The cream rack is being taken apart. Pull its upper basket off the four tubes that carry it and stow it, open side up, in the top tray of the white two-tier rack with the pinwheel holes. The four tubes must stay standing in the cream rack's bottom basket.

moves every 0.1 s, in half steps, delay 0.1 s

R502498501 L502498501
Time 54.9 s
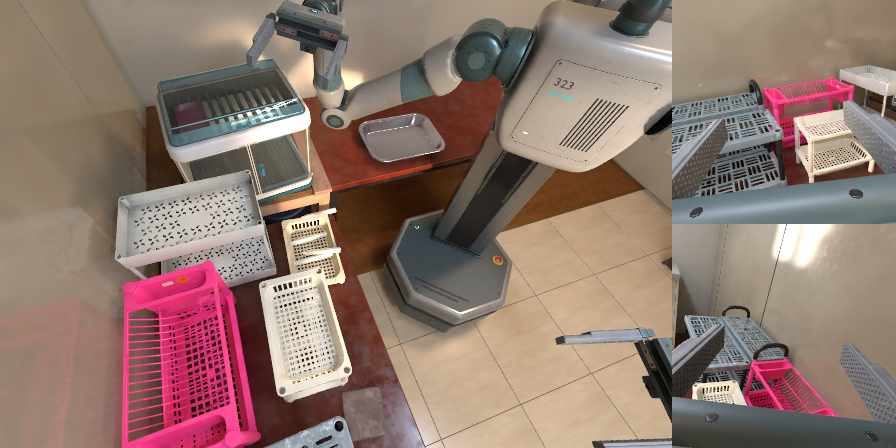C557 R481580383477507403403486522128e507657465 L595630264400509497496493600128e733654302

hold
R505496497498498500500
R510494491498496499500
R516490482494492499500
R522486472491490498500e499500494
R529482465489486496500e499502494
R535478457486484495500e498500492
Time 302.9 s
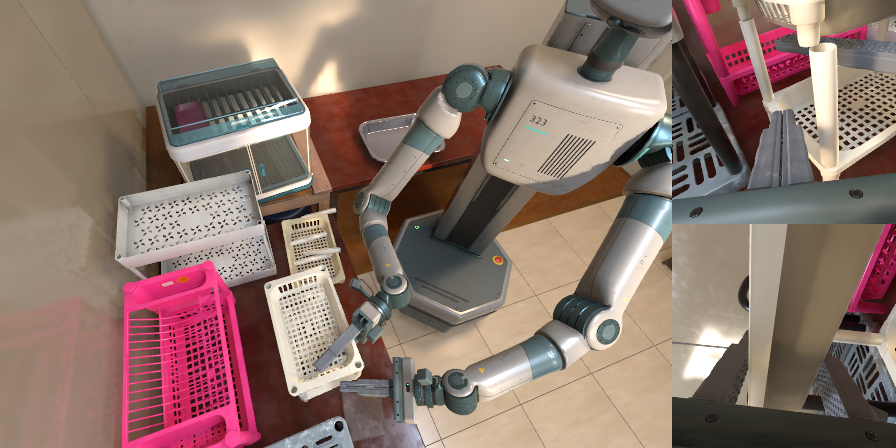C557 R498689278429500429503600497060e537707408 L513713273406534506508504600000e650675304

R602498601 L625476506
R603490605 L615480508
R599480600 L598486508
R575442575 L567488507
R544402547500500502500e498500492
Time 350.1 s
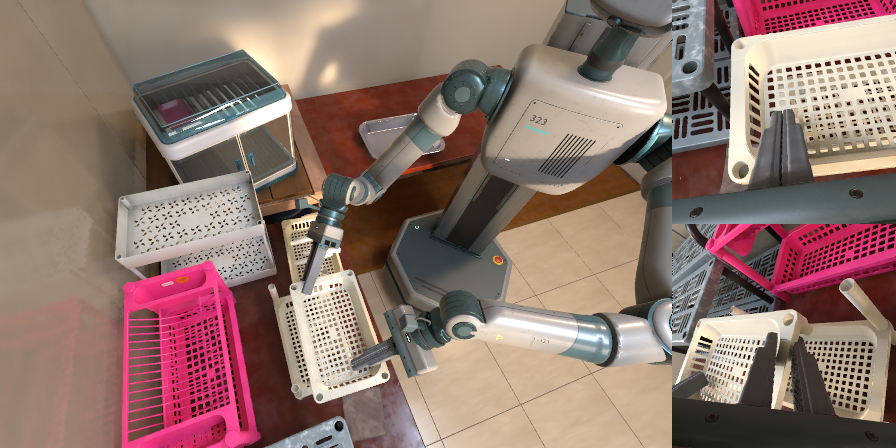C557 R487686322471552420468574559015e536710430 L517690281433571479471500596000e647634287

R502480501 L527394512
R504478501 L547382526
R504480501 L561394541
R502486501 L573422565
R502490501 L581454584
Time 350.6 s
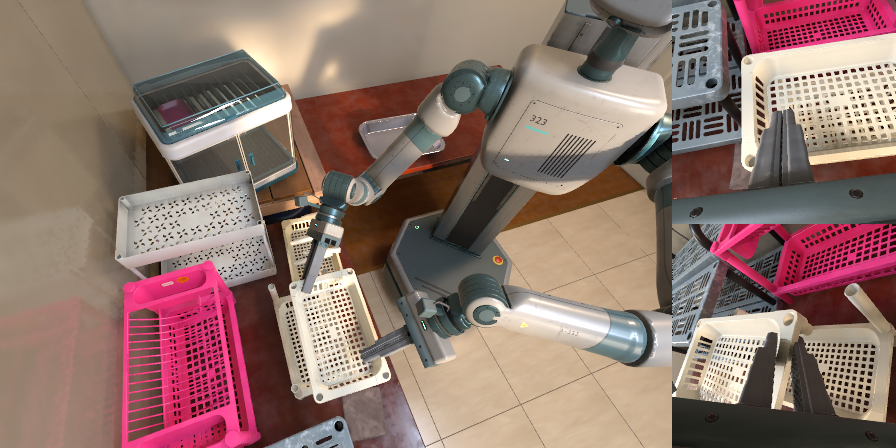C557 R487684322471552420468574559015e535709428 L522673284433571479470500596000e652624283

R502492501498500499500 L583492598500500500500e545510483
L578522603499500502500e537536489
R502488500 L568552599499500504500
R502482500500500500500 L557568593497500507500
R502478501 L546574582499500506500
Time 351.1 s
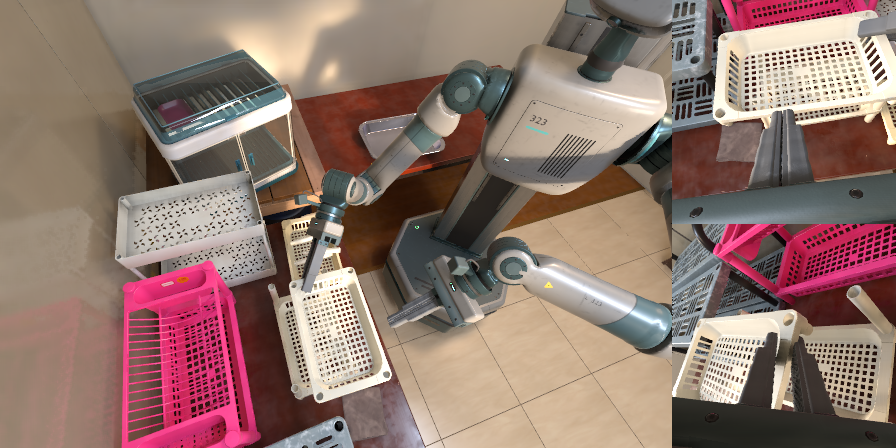C557 R487682322471551419468575559015e534709428 L537671301432570478470501596000e660625280

R502478501 L537566569499500506500
L524544548
hold
hold
hold
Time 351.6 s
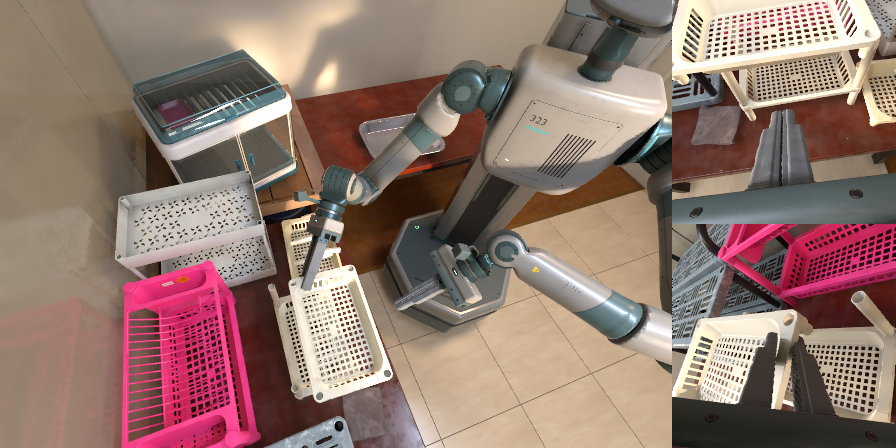C557 R487679322471552419468574559015e532707427 L543682313429567478470500595000e661637282

hold
hold
R502492501 L504494501
R502480501e503486493 L502484501e502490500
R502464501e503468493 L502466500e502472500
R502446500e501452494 L502448501e500454500
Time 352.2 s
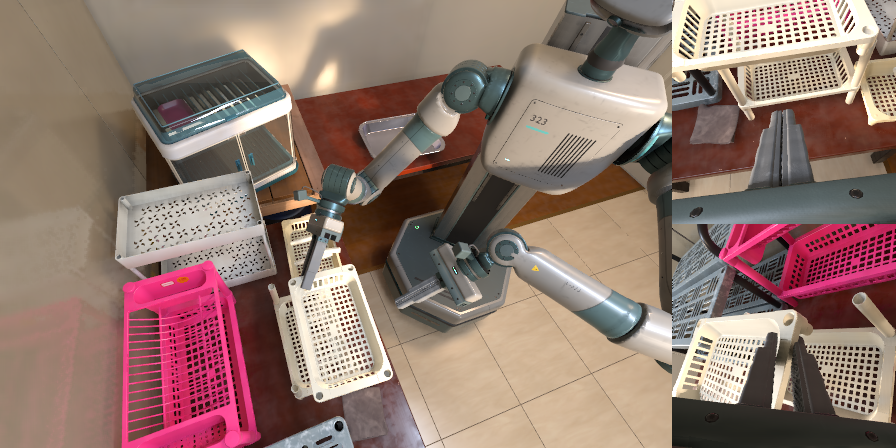C557 R487678322471552419468574559015e532707426 L543682314429567478470500596000e661637282

R502430501e494440493 L502432501e500438498
R502432501e495438495 L502432501e500438500
R502432501e497438495 L502434501e500438500
R502438500e500440498 L502438501e500440500
R502436500e500440498 L502436500e502440500
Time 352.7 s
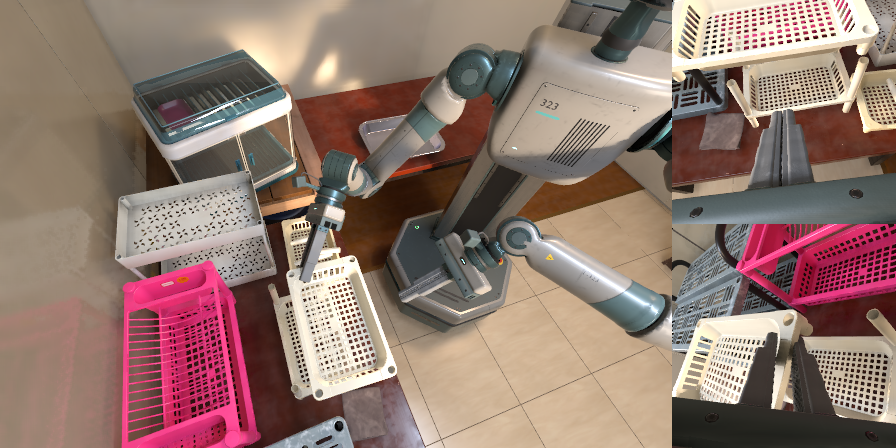C557 R487666322471552419468574559015e531696426 L543670314429567478470500595000e661626282

R502440501e501442498 L502438501e502442500
R502442501e502444500 L502442501e502444500
R502452501e509448502 L504452501e502452501
R504466501e509462502 L502468501e502468501
hold
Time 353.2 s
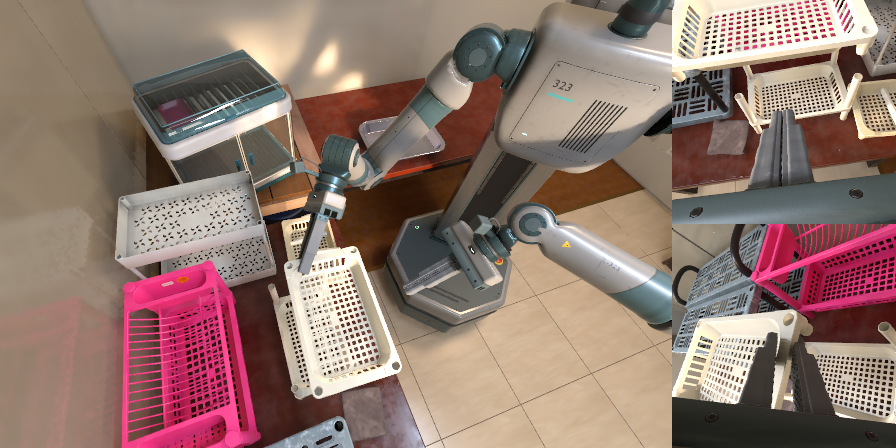C557 R486655322471552419468574559015e531685426 L543659314429567478470500596000e661615282

hold
L502496500
hold
hold
R480490521498514500500
R460484540500530500500e507502494
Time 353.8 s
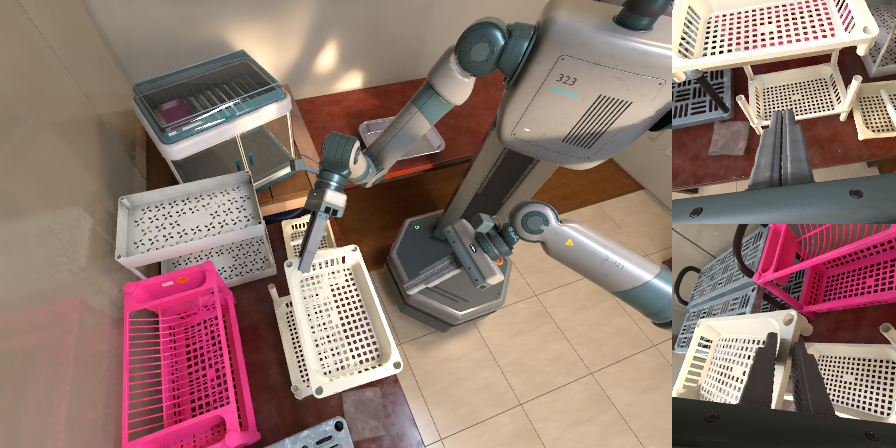C557 R487654322471552419468574559015e532683426 L543658314430567478470500595000e661613282

R443480556500542500500e510504489
R437476562500546500500e508502482
R435476565500548500500e506502480
R436478567500548500500e503500479
R436482568500550500500e503500479
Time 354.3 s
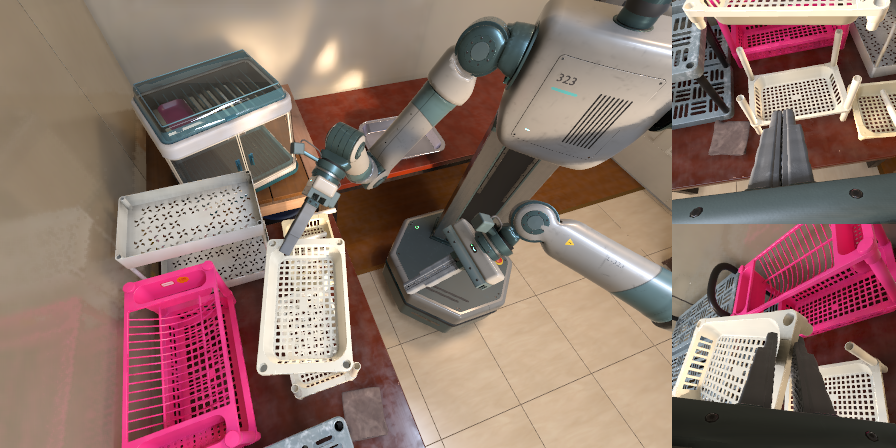C557 R475651332450552430485574565015e534683425 L543658314429567478470500595000e661613282

R436484570500550500500e503500479
R436488570500550500500e503498477
R436490570500550500500e503498477
R438494570500550500500e503498477
R438496570500548500500e501496477
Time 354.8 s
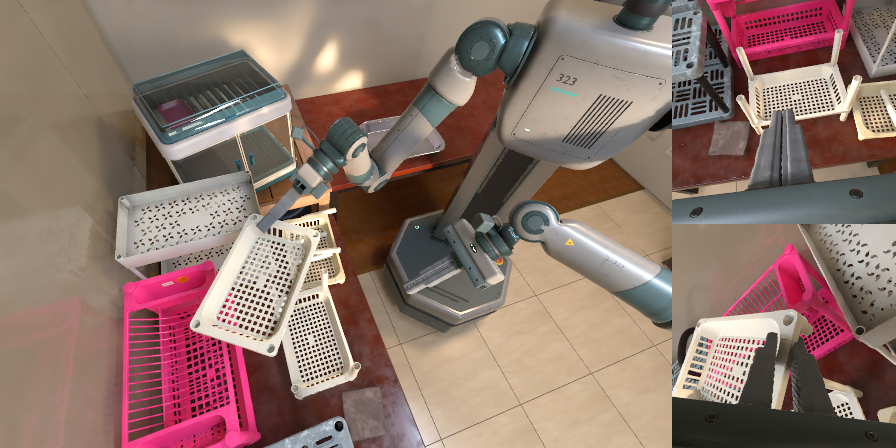C557 R462649346430552450508574567015e534683421 L543658314429567478470500595000e661613282

R441498571500548500500e499496478
R441496571500548500500e496494476
R441498571500550500500
R443498573500550502500
R443500573500550502500
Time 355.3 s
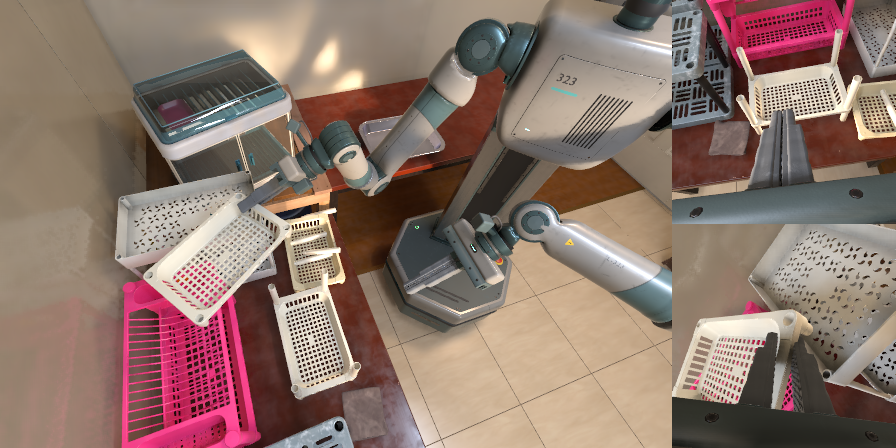C557 R450649359418552476529574560015e534682417 L543658314429567478470500595000e661613282

R445502572500548502500
R445506572500548500500
R445510572502548500500
R447512572500548500500
R449514570500548500500
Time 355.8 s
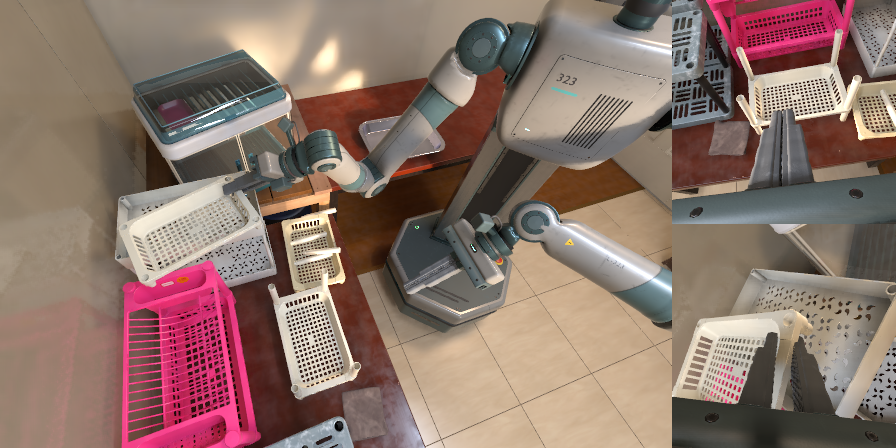C557 R438651373415553504548574548015e531680413 L543658314429567478470500595000e661613282

R455514564500544502500
R461512554500538502500
R476506538
R489502521
R498498509500504500500
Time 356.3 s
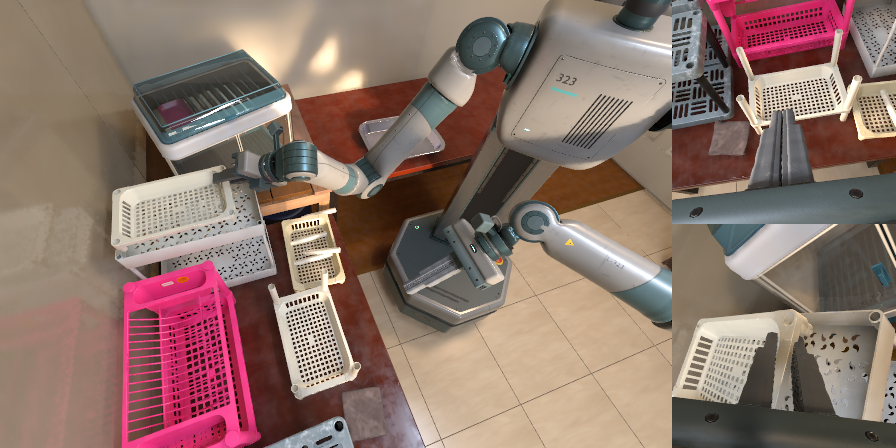C557 R430654384419552526558574535015e528677410 L543658314430567478470500595000e661613282

hold
hold
hold
R499506506500502502500
R499518513
R499536513
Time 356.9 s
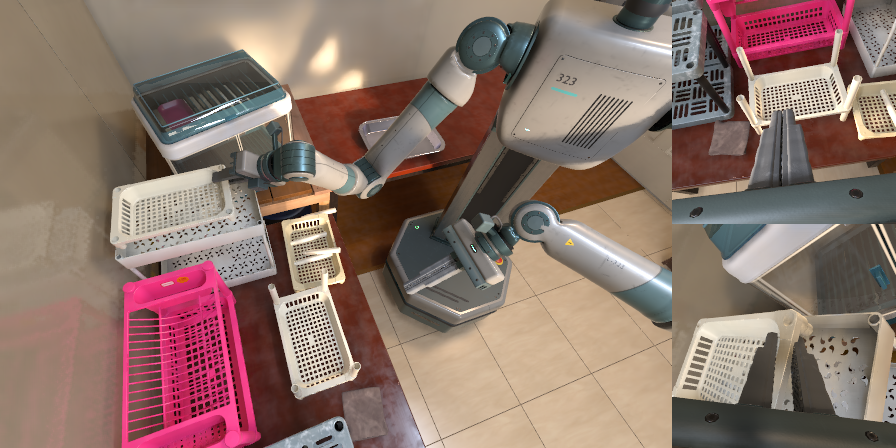C557 R429654385419552526559573534015e528677410 L543658314429567478470500595000e661613282

R502550508
R503556503e531522511
R502554501
R502546501
R502536501
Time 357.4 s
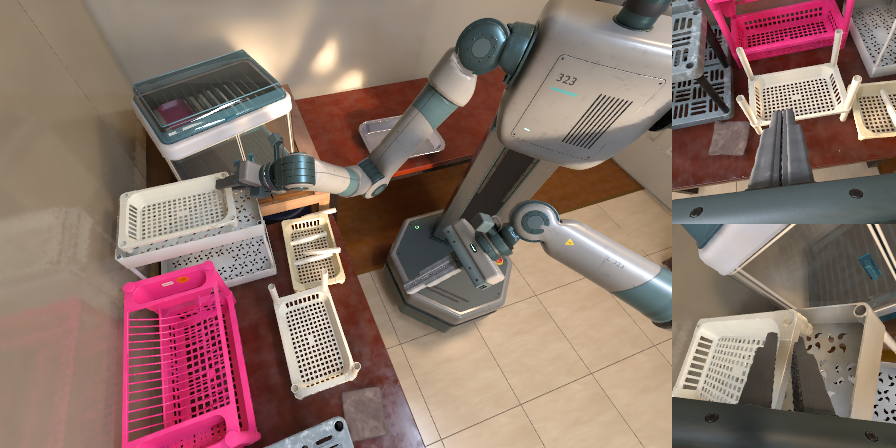C557 R429663386419552527558574534015e532680413 L543658314429567478470500595000e661613282

R502526501
R502518501498500500500
hold
hold
hold
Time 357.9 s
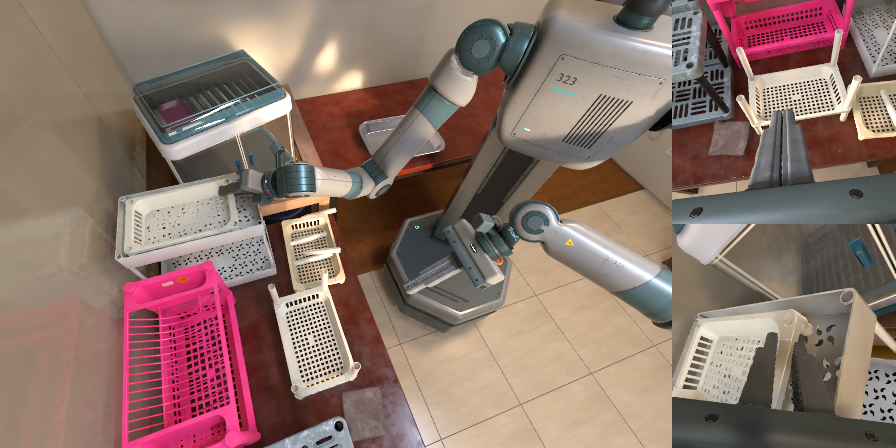C557 R429669386419552527558574533015e535683415 L543658314429567478470500595000e661613282

hold
R502496500500500500514
R500496500502500500510
hold
R502494500
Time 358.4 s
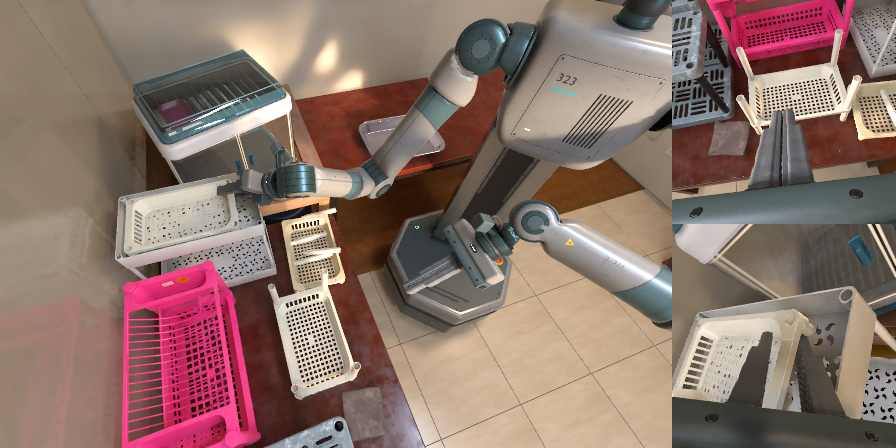C557 R429669386419552527558574534025e535682415 L543658314429567478470500595000e661613282

R506492499
R512490497
R519486495
R527482494
R540472488
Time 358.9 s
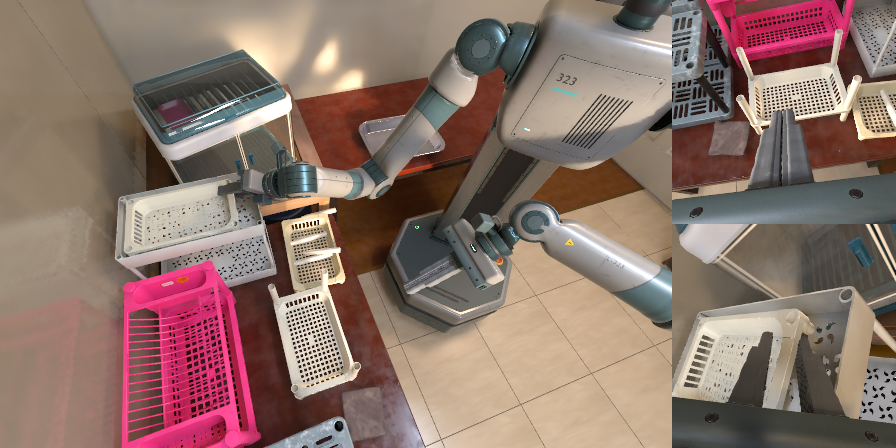C557 R430668385419552527558574534025e535682414 L543658314429567478470500595000e661613282

R554462483
R561450480
R561440481
R554432485e514492439
R546424487e527488414
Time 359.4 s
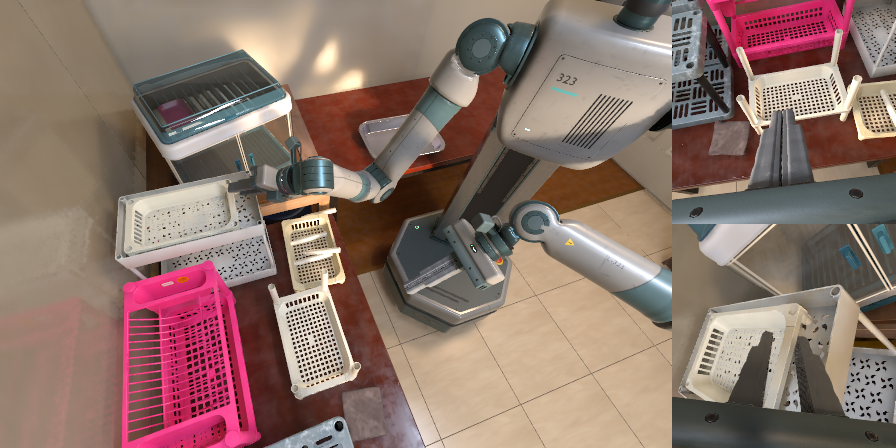C557 R440660382419552527558574534025e537682411 L543658314429567478470500595000e661613282

R542424488e534482400
R538428489e531480404
R527450494e523484431
R516470498
hold
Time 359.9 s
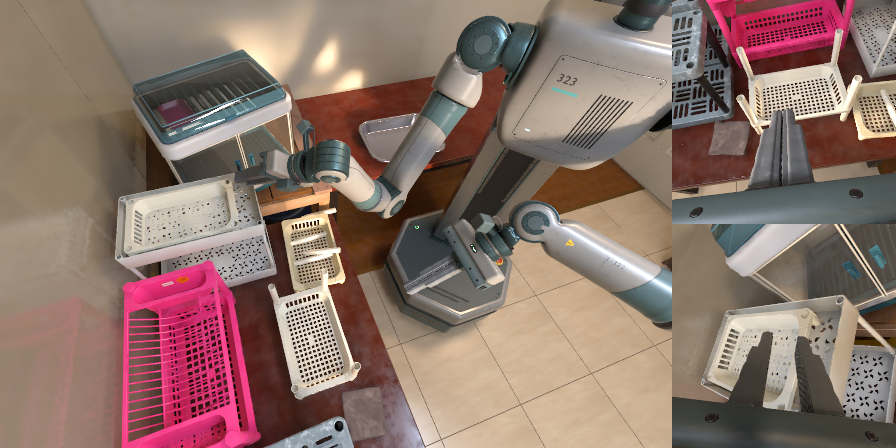C557 R447648380419552527558574534025e542680395 L543658314429567478470500595000e661613282

hold
hold
hold
R521520536499506496475e536510487
R540542573498512490500e558522493
R557562604497518486500e581528487
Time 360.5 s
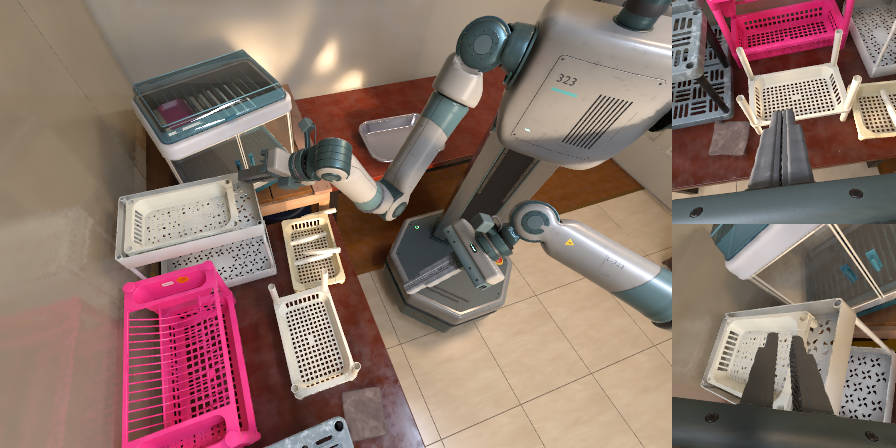C557 R448648382420553528560573533000e544679392 L543658314430567478470500595000e661613282

R562570617496520484500e577530503
R565574620498520482500e578526498
R566574622498520482500e574524501 L502498501
R566574622498520482500e564524512
R568574622498522482500
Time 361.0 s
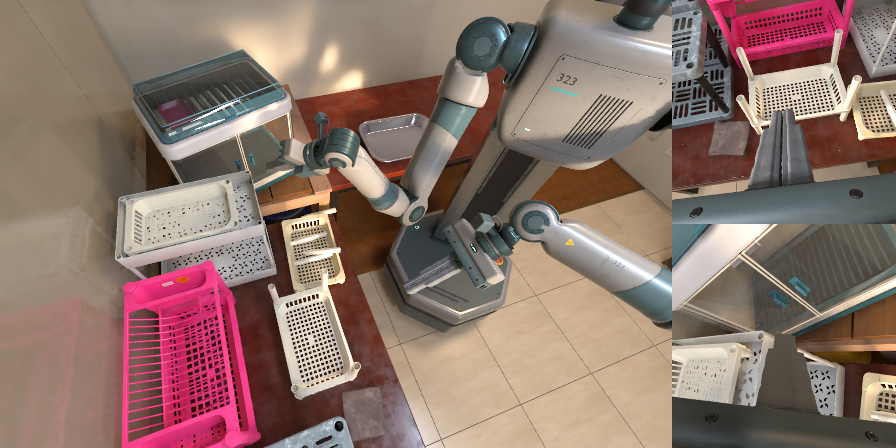C557 R460662404430562535571567523000e559685392 L543658314429567478470500595000e661613282

R568574622498522482500e547526534
R566572622498522482500e551518515
R566572622498520482500e550514513
R567572620498520482500
R568572622498520482500
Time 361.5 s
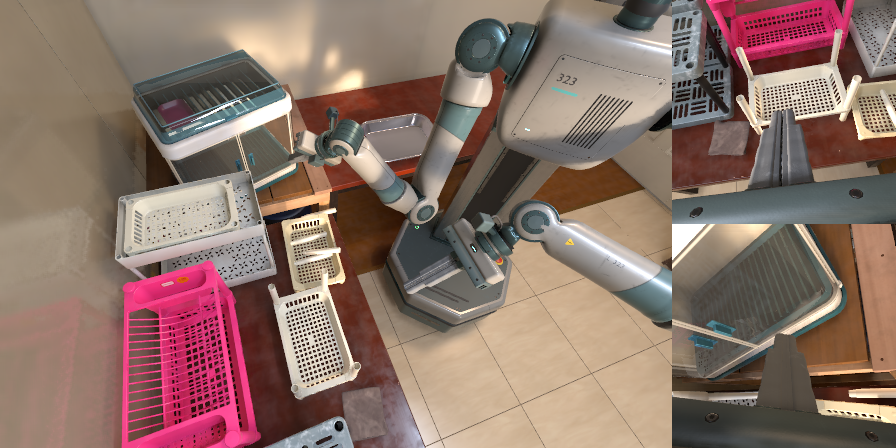C557 R472677427443570543580558512000e569689396 L543658314429567478470500596000e661613282

R566572622498520482500
R558568624494516485500
R546562625490510486500
R522550628484498492500
R496536630479488497500
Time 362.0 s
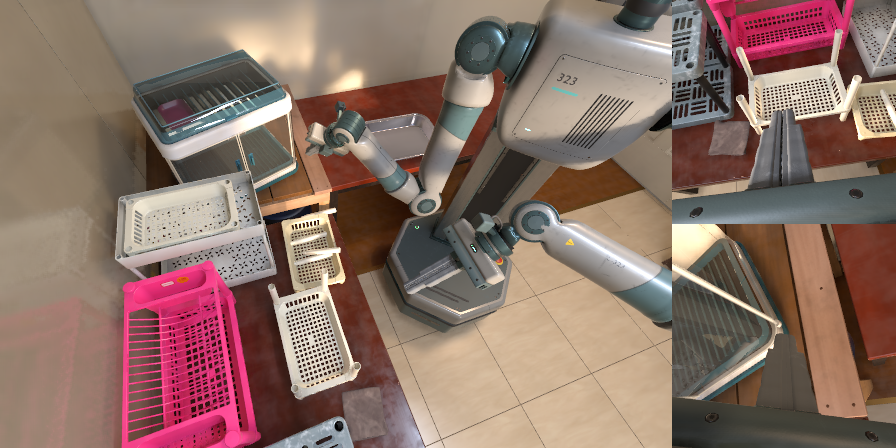C557 R483691451455577545587549501000e575694407 L543658314429567478470500596000e661613282

R473522630472476503500e459514621
R460514627468470505500e452506635
R453506624467466508500e451500649
R451502623465464510500e452490653
R450500621465464510500e450482645
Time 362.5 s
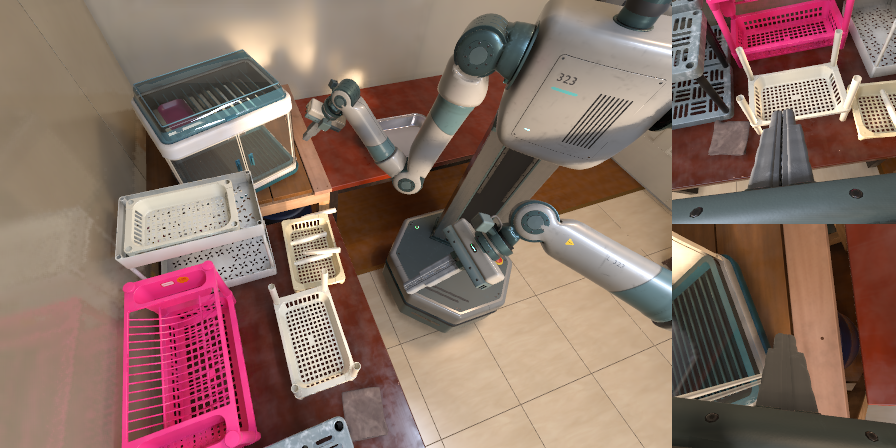C557 R476696476449583522586551506000e569696431 L543658314429567478470500596000e661613282

R450498619463464511500e446472638
R443496614463464511500
R435494608464464513500e460452653
R422492596464466515500e473442665
R412490588464468515500e464432654
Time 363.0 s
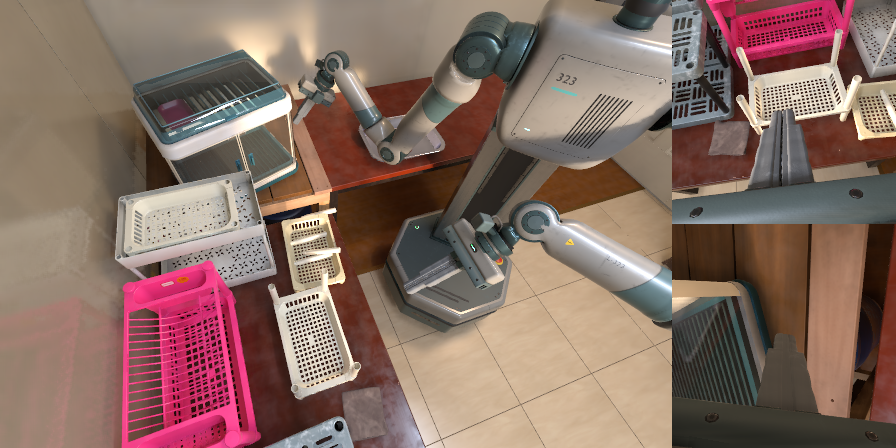C557 R465697499443581488580558514000e558691460 L543658314429567478470500596000e661613282

R406490580464468515500e440422629
R402490572464470515500e418414606
R406492553468474514500
R414494535476480512500
R440496516485488508500
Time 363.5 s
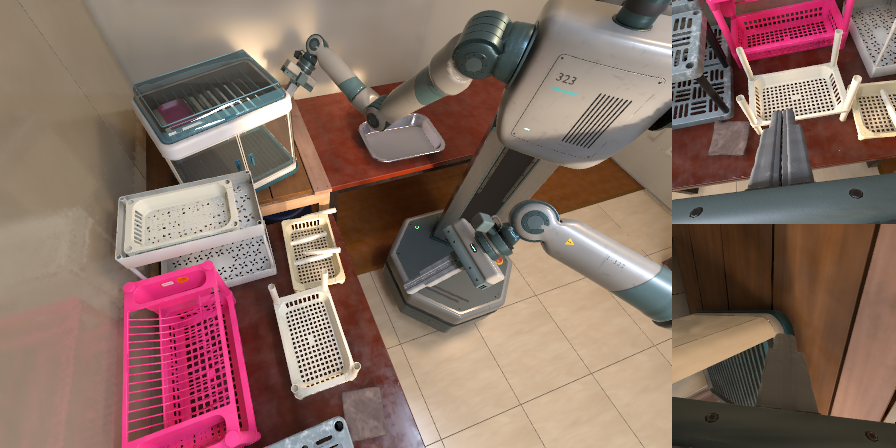C557 R446695513442569457572568514000e547676486 L543658314430567478470500596000e662613282

R466498506493494506500
hold
hold
hold
hold
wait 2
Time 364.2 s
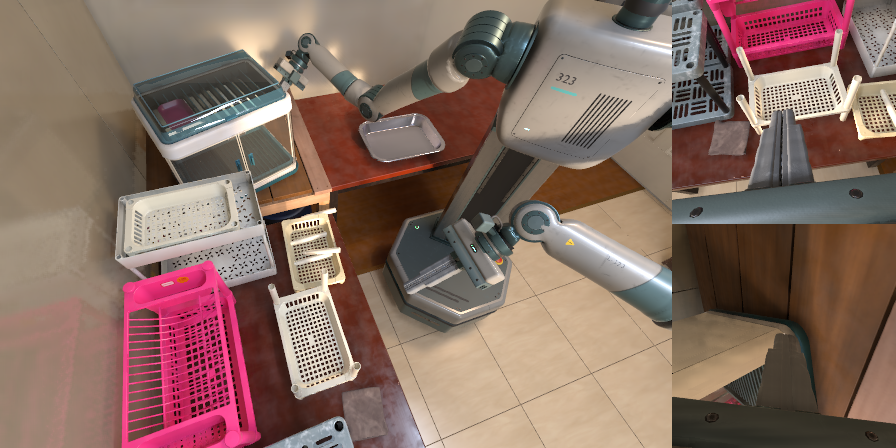C557 R440695514442565452569571514000e540669490 L543658314429567478470500595000e662613282

R465498492499490502500
R426500484497482507500
R395500471498478509500
R390504460497478507500
R401504447499484506500
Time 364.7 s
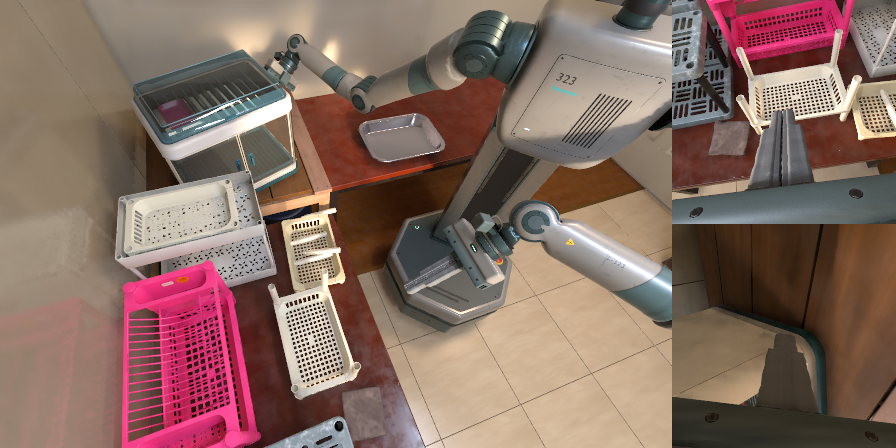C557 R429696511444563446565574519000e533662493 L543658314429567478470500595000e662613282

R420504441
R441506440500496502500
R456504445e465494465
R479504456e484512465
R500500463e500528467
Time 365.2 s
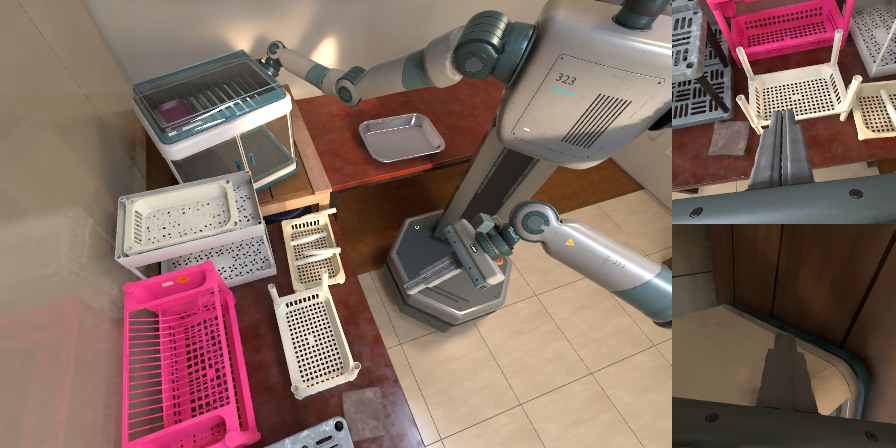C557 R415698500447562442563575522000e520653490 L543658314430567478470500595000e662613282

R516498472e516536474
R522496478500502500500
R523498484500504500500
R523498486498504500500
R526498488498506500500
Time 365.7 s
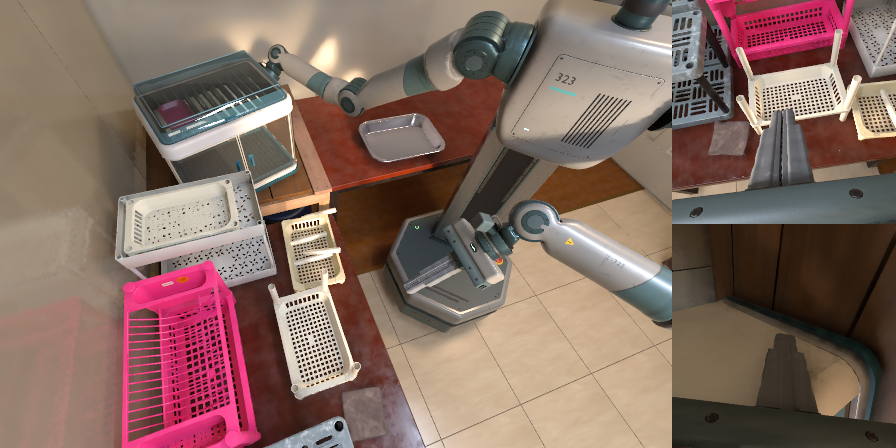C557 R417698496446562443563575522000e522660485 L543658314430567478470500595000e662613282

R528498489498506500500
R530498489500508500500
R530498489
R530498489500506500500
R526498490498506500500
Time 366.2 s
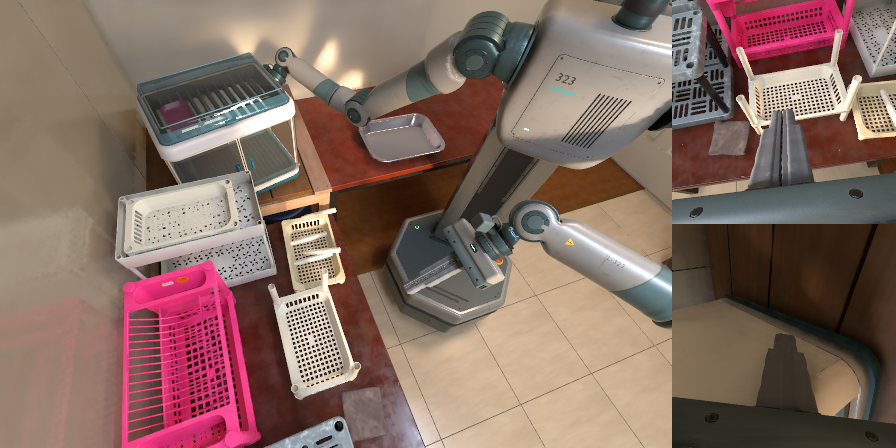C557 R422698494443562446564575519000e528667481 L543658314430567478470500595000e662613282

R519498493
hold
hold
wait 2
R510498498500500500500
R515498494500502500500
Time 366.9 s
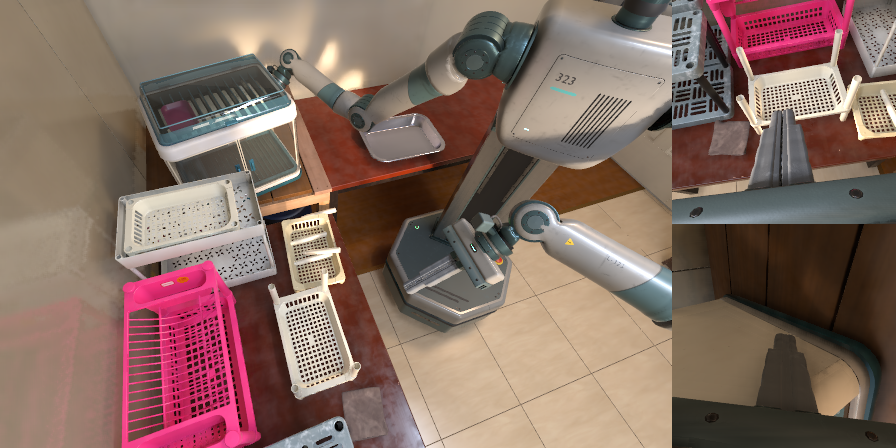C557 R424698493442562447564575516000e531671479 L543658314430567478470500595000e662613282

R521498493500504500500
R525498492500506500500
R527498492500508500500
R529498491498508500500
R531498491498508500500e521524475
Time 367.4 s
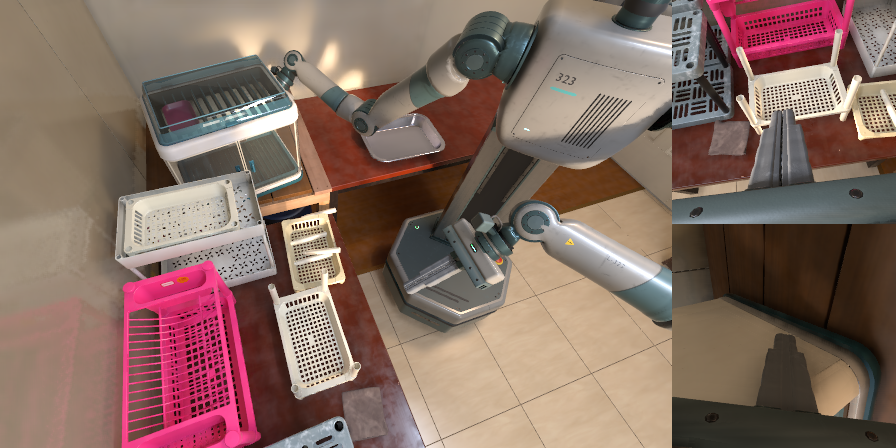C557 R427698492440562449564575515000e535675477 L543658314430567478470500595000e662613282

R531498491498506500500
R529498491500506498500
R523498493500506498500
R519498495
R516498496500504500500
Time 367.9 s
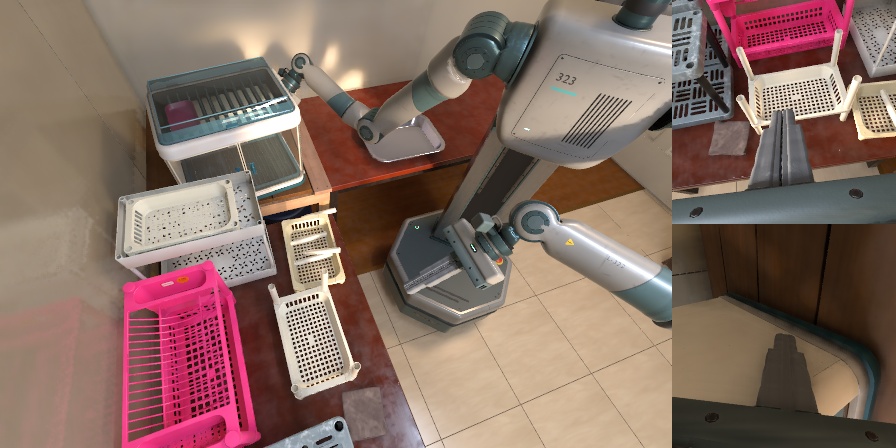C557 R433698490437562452565575511000e540679472 L543658314430567478470500595000e662613282

hold
hold
hold
hold
R500498510
R502496524
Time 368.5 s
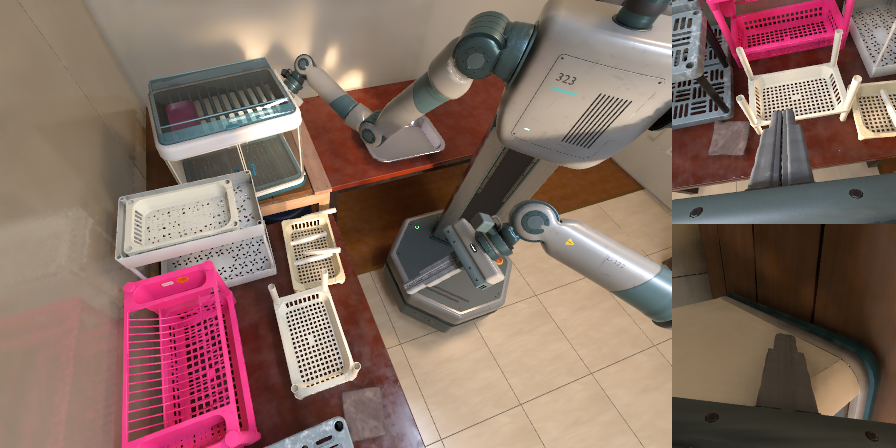C557 R434698490436562454565575510000e541681471 L543658314430567478470500595000e662613282

R517492545
R532486558
R534486549e511492528
R524490531
hold
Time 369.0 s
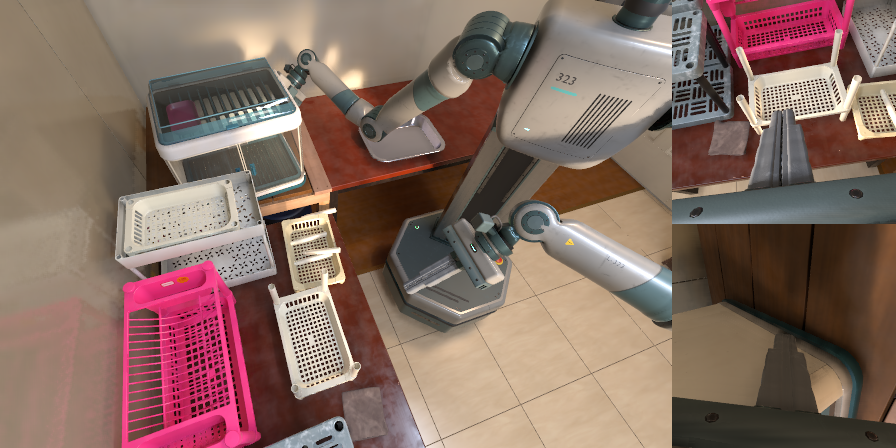C557 R437697497436562454566575510000e543679476 L543658314429567478470500596000e662613282

hold
hold
hold
R535486518500500500540 L502498501500500500540
R567476533500500500540 L502498501500500500540
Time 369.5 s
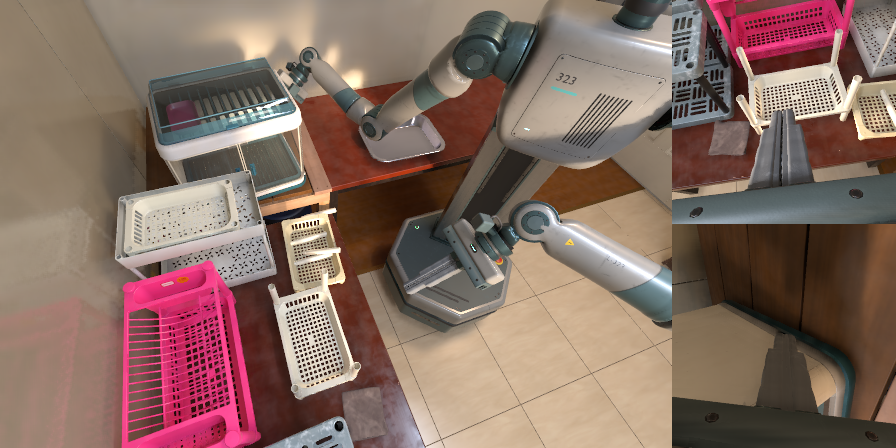C557 R438696499437562454566575510000e543679477 L543658314430567478470500595000e662613282

R595468547500500500538e566510538 L502498501500500500540
R607464553e584506552 L504496501500500500517
R609464552e600500567
R605464551e600494569
R595466545e593488564
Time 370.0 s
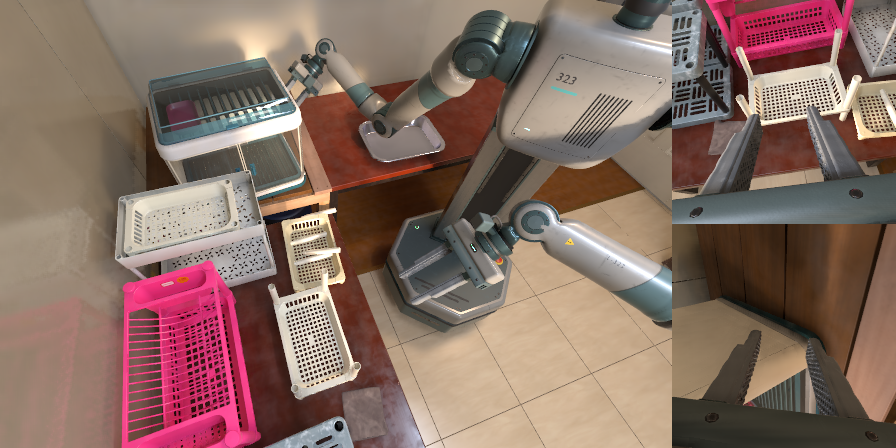C557 R454691507436562454566575510050e555680484 L543658314430568478470500596050e662612282

R581472539e583486556
R555480526e559488540
R530488515
hold
hold
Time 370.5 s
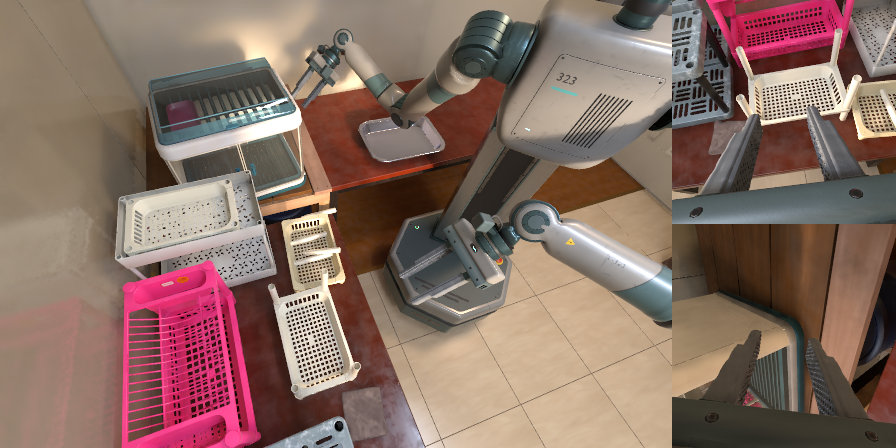C557 R468687513437562454566575510050e570678494 L543658314430568478470500596050e661613282

hold
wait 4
L504498499
hold
hold
hold
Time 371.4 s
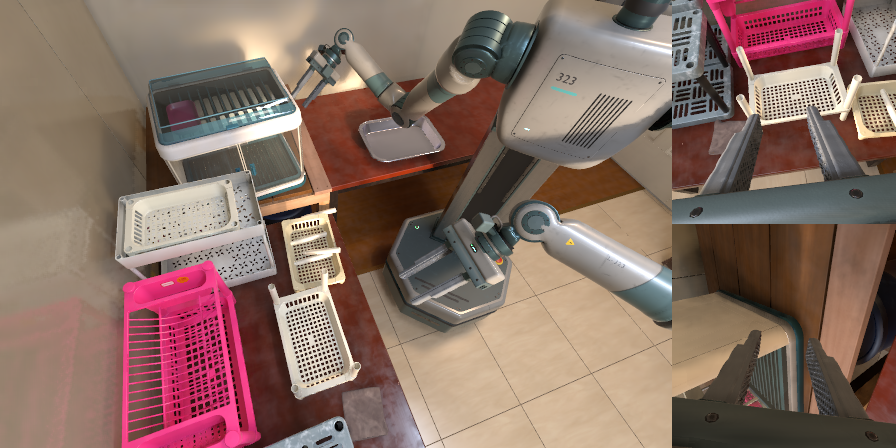C557 R468687514437562454566575510050e571678494 L543658314430568478470500595050e662612282

hold
L502498501
hold
hold
hold
